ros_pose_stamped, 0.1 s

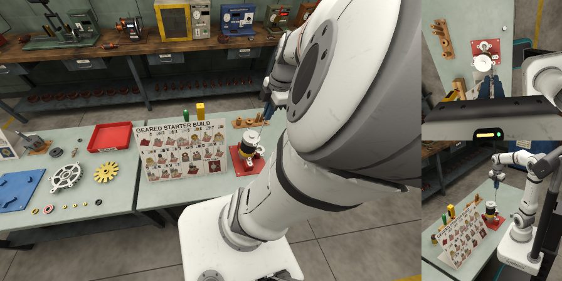R 341 -173 387, 1 0 -100, -99 10 -1, 8. Base. Head -15 53. Camera -5 131 782, 58 -16 -80, -26 -97 0
pose: {position: {x: 0.3410, y: -0.1728, z: 0.3870}, orientation: {x: -0.670, y: 0.742, z: -0.004, w: 0.003}}
gripper: {position: 0.0076}
base: {forward: 0.0000, left: 0.0000, turn_left: 0.000}
head: {pan: -0.261, tilt: 0.926}

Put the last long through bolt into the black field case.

pose: {position: {x: 0.3341, y: -0.1679, z: 0.3819}, orientation: {x: -0.669, y: 0.743, z: -0.003, w: 0.003}}
gripper: {position: 0.0000}
head: {pan: -0.259, tilt: 0.925}
